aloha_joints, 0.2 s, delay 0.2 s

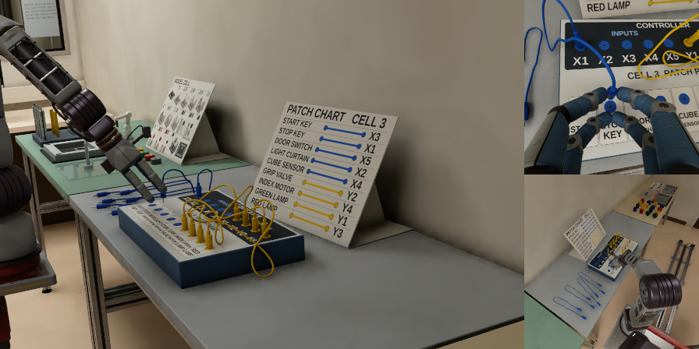R joints 51 -6 136 44 29 6, 651 -271 99, 54 -13 -83, -8 -99 10, 9, tips 18 -11 147, 18 13 147, -18 6 146, -18 -6 146. Torso joints 195. Base. Camera 219 -1824 510, 41 88 -23, 90 -43 -6
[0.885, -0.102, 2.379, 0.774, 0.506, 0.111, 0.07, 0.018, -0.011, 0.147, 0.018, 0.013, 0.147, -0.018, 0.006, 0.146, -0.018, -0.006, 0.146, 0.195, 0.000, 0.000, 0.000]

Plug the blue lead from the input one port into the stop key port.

[0.882, -0.114, 2.384, 0.684, 0.501, 0.198, 0.00, 0.018, -0.007, 0.145, 0.017, 0.007, 0.144, -0.018, 0.002, 0.144, -0.018, -0.002, 0.144, 0.195, 0.000, 0.000, 0.000]
